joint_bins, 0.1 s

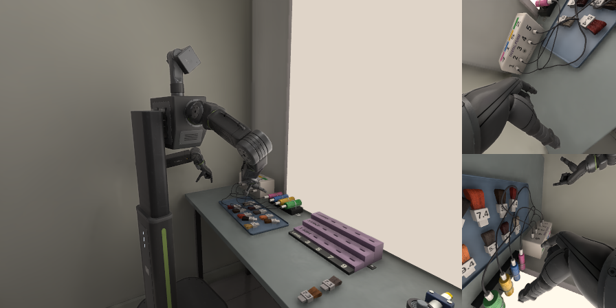R joints -9 73 -47 124 -48 -19 31, 368 -239 158, 77 -14 -62, 17 99 -1, 60, tips 12 -10 103, 13 89 104, 5 36 62, -8 33 56, -18 33 50. L joints -26 18 -26 133 162 81 -170, 283 161 121, -11 33 -94, -95 24 20, 61, tips 12 10 103, 12 -90 104, 6 -37 63, -9 -34 55, -18 -33 49. Torso joints 875. Base. Camera -474 -1055 574, 61 77 -19, 78 -63 -2

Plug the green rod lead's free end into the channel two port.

117 137 134 126 98 123 161 190 128 128 128 128 128 128 128 128 128 128 128 128 128 128 128 128 128 128 128 128 128 128 193 128 128 128 128 128 128 128 128 128 128 128 128 128 128 128 128 128 128 128
